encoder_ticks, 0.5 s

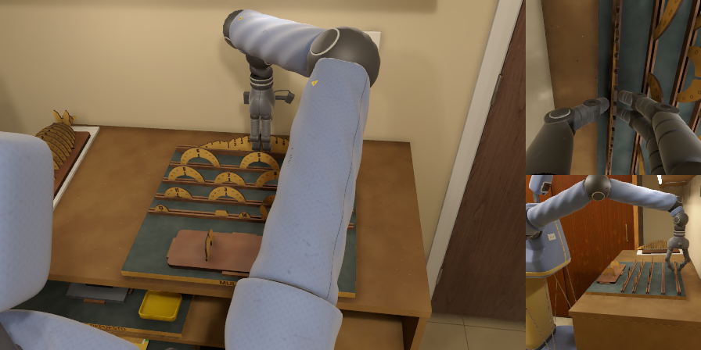R joints 112 11 -127 63 -73 36 -41, 962 -115 69, -6 0 -100, -100 1 6, 13, tips 0 -19 176, 15 17 178, -15 17 178. Torso joints 586. Base. Camera -147 -307 905, 75 14 -65, 14 -99 -4
3317,2176,605,2761,1213,2455,1583,13,0,-19,176,15,17,178,-15,17,178,586,0,0,2048

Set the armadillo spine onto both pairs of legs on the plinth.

3318,2174,605,2759,1212,2456,1582,4,0,-15,176,15,12,178,-15,12,178,586,0,0,2048
